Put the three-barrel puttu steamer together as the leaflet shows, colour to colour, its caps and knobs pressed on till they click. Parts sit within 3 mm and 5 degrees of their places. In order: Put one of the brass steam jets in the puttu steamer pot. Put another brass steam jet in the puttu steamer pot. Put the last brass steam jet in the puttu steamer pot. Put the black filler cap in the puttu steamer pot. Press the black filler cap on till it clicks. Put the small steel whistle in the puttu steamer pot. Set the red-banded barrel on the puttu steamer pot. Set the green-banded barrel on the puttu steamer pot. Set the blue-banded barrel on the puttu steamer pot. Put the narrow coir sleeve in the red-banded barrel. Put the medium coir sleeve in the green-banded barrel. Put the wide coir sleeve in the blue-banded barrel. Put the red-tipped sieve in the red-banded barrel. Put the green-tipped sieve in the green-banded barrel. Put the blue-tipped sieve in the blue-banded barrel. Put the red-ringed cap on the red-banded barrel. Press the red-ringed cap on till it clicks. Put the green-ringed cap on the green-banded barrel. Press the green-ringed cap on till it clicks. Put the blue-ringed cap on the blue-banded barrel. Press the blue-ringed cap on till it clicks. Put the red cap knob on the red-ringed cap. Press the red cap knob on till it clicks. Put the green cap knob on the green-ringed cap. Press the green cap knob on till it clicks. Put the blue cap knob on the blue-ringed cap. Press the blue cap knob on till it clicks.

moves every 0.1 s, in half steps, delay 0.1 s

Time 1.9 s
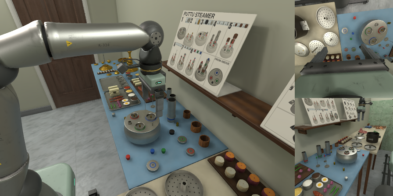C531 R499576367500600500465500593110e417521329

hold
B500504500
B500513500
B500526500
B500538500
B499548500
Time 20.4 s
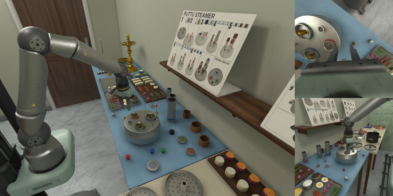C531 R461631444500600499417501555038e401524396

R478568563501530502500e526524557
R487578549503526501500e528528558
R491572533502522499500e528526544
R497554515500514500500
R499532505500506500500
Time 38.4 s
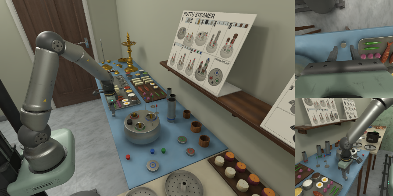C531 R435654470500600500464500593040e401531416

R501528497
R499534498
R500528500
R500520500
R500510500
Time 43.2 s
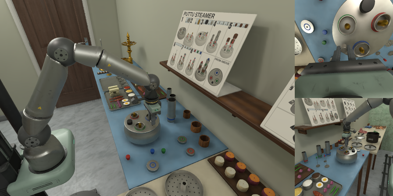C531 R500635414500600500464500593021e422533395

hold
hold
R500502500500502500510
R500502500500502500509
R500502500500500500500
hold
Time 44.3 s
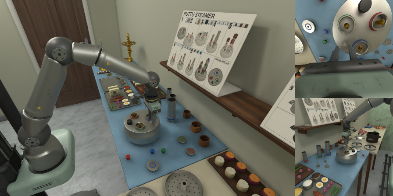C531 R500630415500600500465500594030e421533395

R523484593
R526492602500500500528
R527496604
R527500604501498495500
R526502602505496485500
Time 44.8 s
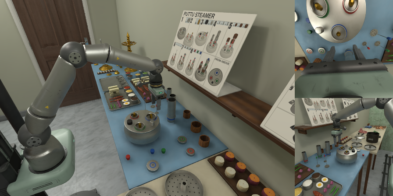C531 R507625440500600500465500594058e428540406

R526502602510494478500
R526502602512492472500
R527504604513490470500
R529506603514490469500
R530508600517490469500
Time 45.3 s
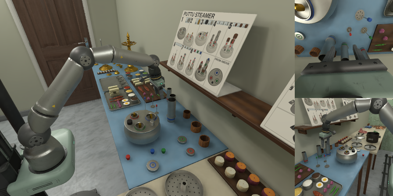C531 R514626469520598508459501591058e429547417

R530508600517490469500
R532512599515490470500
R532516597515492473500
R530518580513494479500
R525520555510496485500
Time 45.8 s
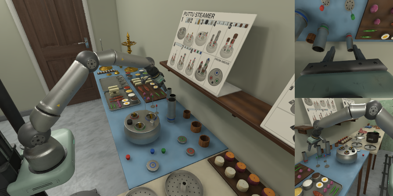C531 R523629497544587524451500587058e429555429

R517516530505498493500
R509508511502498496500
R503502501
hold
hold
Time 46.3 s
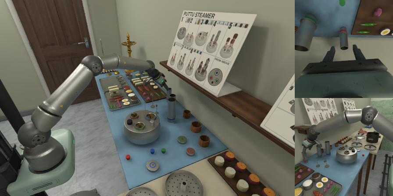C531 R527632505549582529449500586058e431560433

hold
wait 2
R504508502
R510520506
R519534512
R523542517
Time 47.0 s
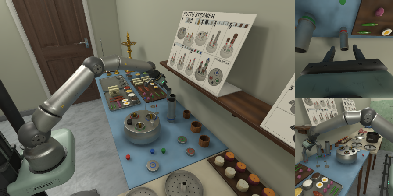C531 R529635506549582529449500586058e432562433

R525544516
R524540514
R520532511
R513522506
R506510503
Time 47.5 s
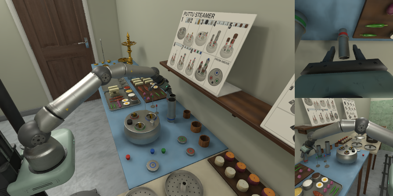C531 R535646510549582529449500586058e438575437

hold
hold
R500500500499498498460
R500500500499498498460
R500500500500500500460
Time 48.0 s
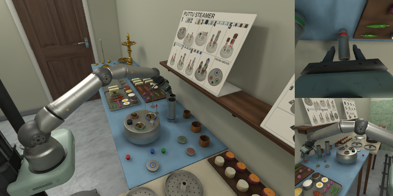C531 R535647510549582529448501586043e439577437

R500500500500500500465
R499496498
R495478496
R491458489
R472446463
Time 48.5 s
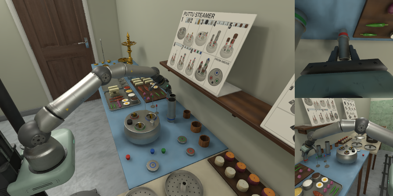C531 R535644510549582529448501586035e438575437

R453444437
R441444425
R437454423
R436460421
R437460418499498503500
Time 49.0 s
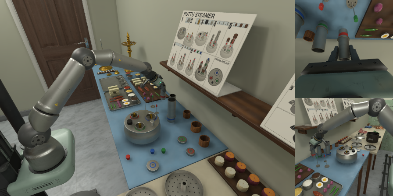C531 R520629492550582530448500586035e426549425

R437462418499492503500
R437464418500488500500
R437466418500486500500
R437468418498484501500
R437468418498482501500
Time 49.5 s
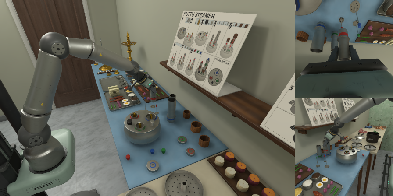C531 R502619469547582534440500580035e412530404

R435468419501480502500
R434472418501480502500
R436474417498482501500
R437480418498484501500
R440488424501484502500
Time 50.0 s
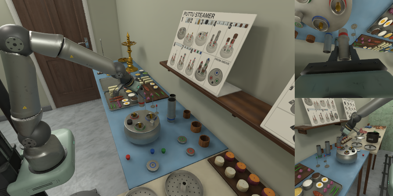C531 R484611446540582541427501569035e393521384

R455502441501488502500
R472512463500494500500
R490512483
R497506495500498500500
hold
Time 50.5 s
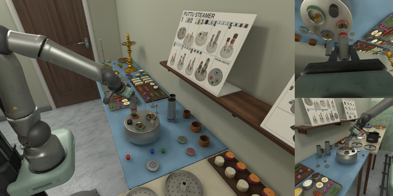C531 R475613435537582544423500563035e380519382

hold
hold
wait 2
R502510499
R502522499
R501526502
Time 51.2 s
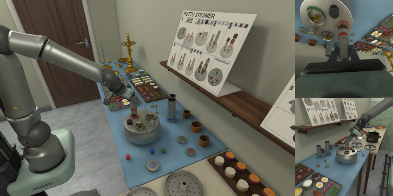C531 R475614434537582544422500563035e381519381

R500524500
R500520500
R500518500
R500516500
R500512500
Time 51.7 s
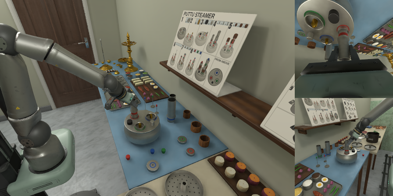C531 R475620435536582544422500563035e385519382

R500506500
hold
R500500500
hold
R500500500500500500510
hold
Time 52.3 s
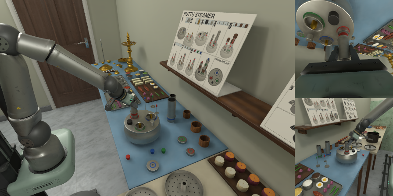C531 R475622435536582544422500563040e386519382

R500498500
R500482500
R500460500
R500440500500502500500
R505428504500504500500
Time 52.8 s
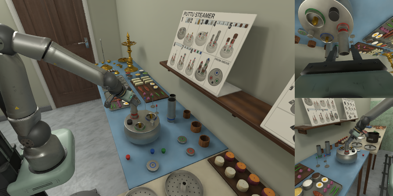C531 R475616435537582544422500563045e383519382

R523434519498510501500
R544450537499520503500
R562478552499526503500
R570498559498530501520
R575512563499532503500
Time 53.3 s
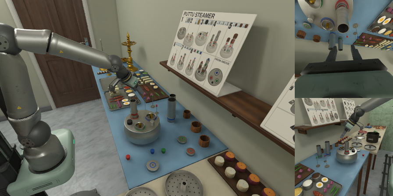C531 R486603443542583537434500575047e385519382

R574518561499534503500
R572524558499536503500
R571526556498536501500
R574530552498536501500
R574534550499534503500
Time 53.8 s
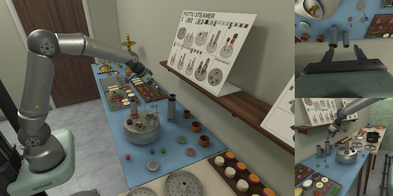C531 R507609460549585520462500592065e408526395

R573540548499534503500
R572544546499532503500
R570546543499528503500
R564548535501526502500
R544542525500518500500
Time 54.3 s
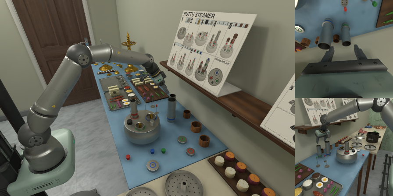C531 R527620472550587504491500600065e427544415

R527532515500510500500
R513516506
R505506501500502500500
hold
hold
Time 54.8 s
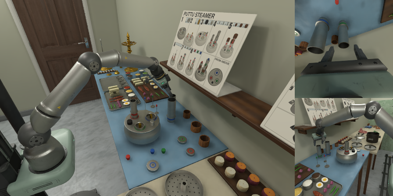C531 R532626475550587500499500600065e433554422

R501500497
hold
R500500500
hold
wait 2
R502508499
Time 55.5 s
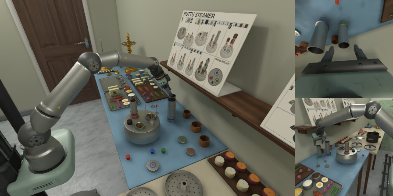C531 R532626475550587500499500600065e433553422

R504518500
R507534500502500499500
R508544502
R510546501
R510540501
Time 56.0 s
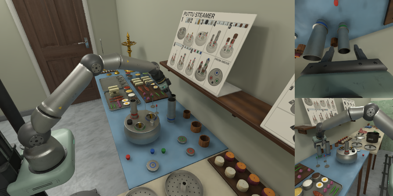C531 R534634475550587501499500600065e435556423

R509532500
R506520499
R502510499
R500504500
hold
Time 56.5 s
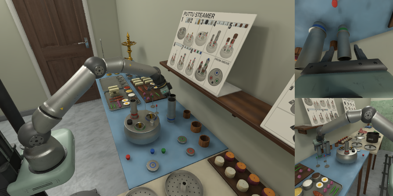C531 R536641475550587501499500600065e437560424

R501500502500500500460
R500500500500500500460
R500500500500500500460
R500500500500500500490
R500496500500500500490
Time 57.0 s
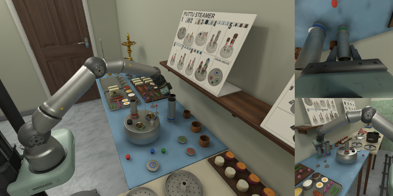C531 R536641475550587501499499600042e437560425

R499478498500500500490
R495454496
R478430490
R461414481
R445414472
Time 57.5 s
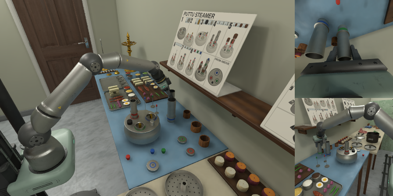C531 R532629474550586501499499600042e434555422

R435424463
R428432458
R424438456
R425446449
R428452438
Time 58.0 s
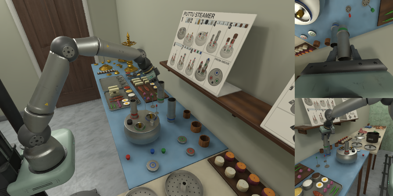C531 R513609463550586502498499600042e416535411

R432462426
R437472418
R445482412
R452490403
R457498400
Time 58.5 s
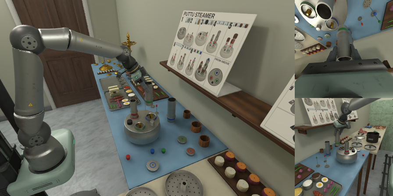C531 R495601441550586501498499600042e396522394

R460504401
R463510404
R467518410
R475524436
R485524462
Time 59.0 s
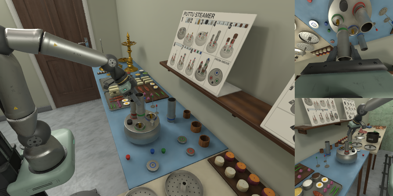C531 R485604415550586501499499600042e380519381

R495516482
R499506494
R500502500
hold
hold
hold
